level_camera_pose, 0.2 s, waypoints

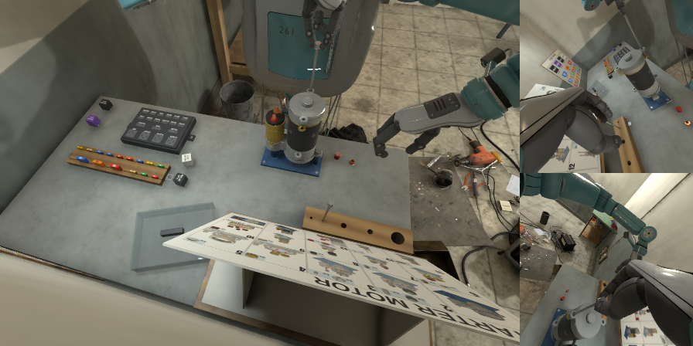R 109 307 495, 2 100 -4, 82 -4 -58, 2, tips 16 34 125, 16 57 126, 7 45 64. L 252 406 297, 0 100 0, 100 0 -2, 36, tips 15 -21 124, 24 -72 125, 6 -72 125. Base. Camera 668, -3 85 52, 100 4 0
R527577374502600496582496442002t500500500i500500500m500500500 L563601324500600500600500498036t500500500i500500500m500500500 B500500500

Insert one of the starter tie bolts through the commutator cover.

R527579374502600496582496442000t500506498i500495499m500500499
